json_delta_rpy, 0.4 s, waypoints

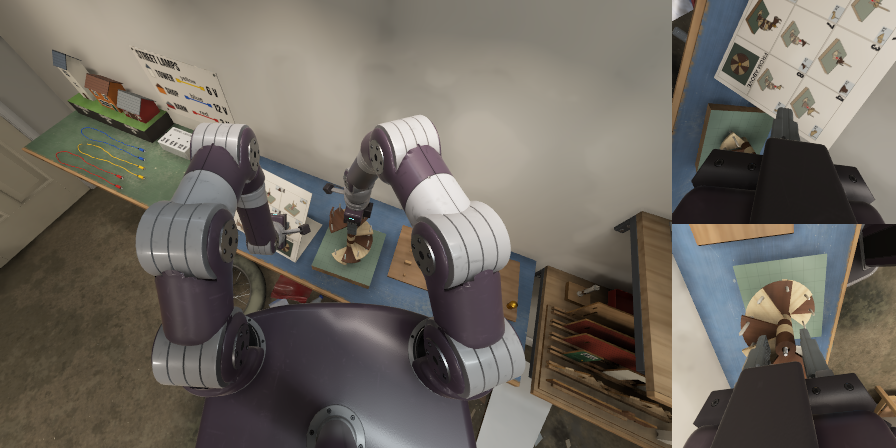R 458 -52 229, 0 0 -100, -96 27 0, 44. L 454 169 224, 63 -4 -77, 77 -4 63, 0. Base. Camera 10 1 1004, 50 1 -87, 1 -100 0

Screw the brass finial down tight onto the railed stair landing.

{"right": {"position": {"x": -0.6, "y": 0.9, "z": 58.7}, "rotation": {"roll": 0.0, "pitch": -0.1, "yaw": 0.0}}, "left": {"position": {"x": 0.0, "y": 0.2, "z": 0.0}}}
